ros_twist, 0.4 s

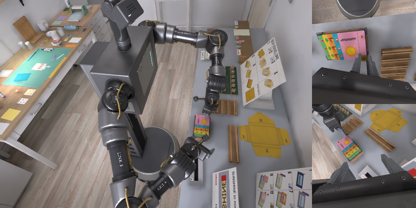R 442 -207 168, 34 62 -71, 87 -49 -1, 98. L 459 37 83, 0 0 -100, 30 95 0, 17. Base. Camera 397 -610 1018, -24 57 -79, 96 24 -12

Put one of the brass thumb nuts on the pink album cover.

right_twist: {linear: {x: 0.000, y: 0.000, z: 0.000}, angular: {x: 0.00, y: 0.00, z: 0.00}}
right_gripper: {position: 0.098}
left_twist: {linear: {x: 0.000, y: -0.001, z: -0.016}, angular: {x: 0.00, y: 0.00, z: 0.00}}
left_gripper: {position: 0.011}
cmd_vel: {linear: {x: 0.000, y: 0.000}, angular: {z: 0.000}}
